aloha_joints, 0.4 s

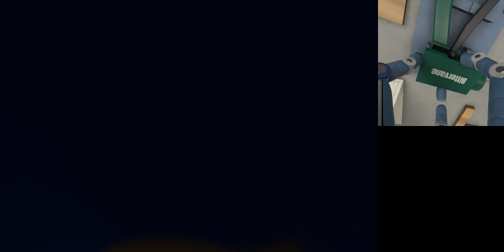R joints -40 47 -13 77 15 63 -46, 505 305 77, -11 2 -99, 36 93 -2, 65, tips 0 -39 146, 35 21 146, -36 21 147. Torso joints 476. Base. Camera -169 -25 443, 86 -4 -50, -4 -100 2
[-0.701, 0.821, -0.223, 1.340, 0.270, 1.091, -0.797, 0.46, 0.000, -0.039, 0.146, 0.035, 0.021, 0.146, -0.036, 0.021, 0.147, 0.476, 0.000, 0.000, 0.000]

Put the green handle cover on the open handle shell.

[-0.679, 0.845, -0.204, 1.304, 0.280, 1.126, -0.824, 0.35, 0.000, -0.036, 0.146, 0.027, 0.018, 0.145, -0.027, 0.018, 0.145, 0.476, 0.000, 0.000, 0.000]
